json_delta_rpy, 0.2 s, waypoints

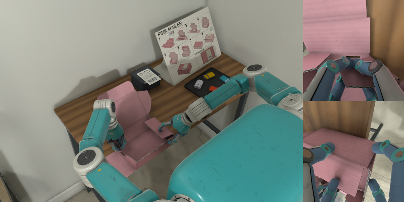R 423 -104 868, 45 27 -85, -72 67 -16, 76, tips 0 -45 123, 45 0 123, 0 45 123, -44 0 123. L 517 103 845, -23 -5 -97, 74 64 -20, 1, tips 0 6 123, 6 0 122, 0 -9 122, -8 0 122. Base. Camera -144 467 1841, 55 -46 -70, -64 -77 -1

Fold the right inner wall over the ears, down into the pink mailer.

{"right": {"position": {"x": 0.3, "y": -0.2, "z": -0.9}, "rotation": {"roll": -0.2, "pitch": 0.1, "yaw": 0.0}, "grip": 0.59, "thumb": {"thumb_x": 0.0, "thumb_y": 0.3, "thumb_z": 0.0}, "index": {"index_x": 0.4, "index_y": 0.0, "index_z": -0.3}, "middle": {"middle_x": 0.0, "middle_y": -1.9, "middle_z": -0.2}, "ring": {"ring_x": 1.0, "ring_y": 0.0, "ring_z": -1.0}}, "left": {"position": {"x": -4.2, "y": 0.2, "z": -2.8}, "rotation": {"roll": 0.3, "pitch": -7.4, "yaw": 0.0}, "grip": 0.00, "thumb": {"thumb_x": 0.0, "thumb_y": -27.4, "thumb_z": -21.6}, "index": {"index_x": -33.8, "index_y": 0.0, "index_z": -32.8}, "middle": {"middle_x": 0.0, "middle_y": 33.7, "middle_z": -30.9}, "ring": {"ring_x": 32.7, "ring_y": 0.0, "ring_z": -29.8}}}
